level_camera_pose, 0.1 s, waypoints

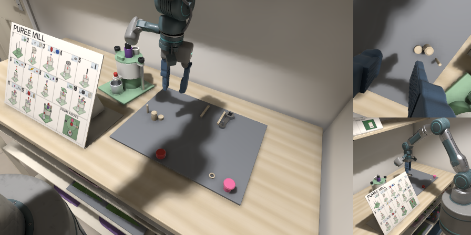R -5 381 564, -4 100 2, -96 -4 27, 41. Base. Camera 546, 4 68 73, 100 -6 0
R499595391496600502404496527041 B500500500

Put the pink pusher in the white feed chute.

R512601370500600501405500531041 B500499500
